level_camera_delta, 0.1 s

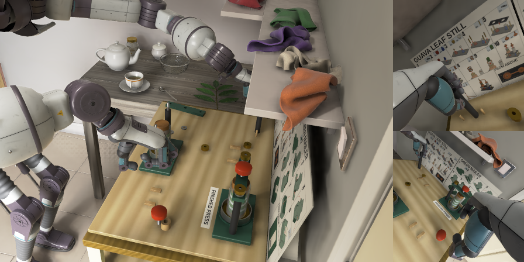R -89 610 673, 2 100 1, 99 -2 13, 29, tips 24 24 134, 25 92 135, 8 54 93. L 285 709 1163, 28 96 -1, -96 28 4, 12, tips 22 -40 153, 34 -73 155, 9 -72 154. Base. Camera 841, 3 58 81, 100 -6 0

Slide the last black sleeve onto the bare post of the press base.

R500500500t500500500i500500500m500500500 L499497500500500500488t500493498i499503499m500502499 B500500500
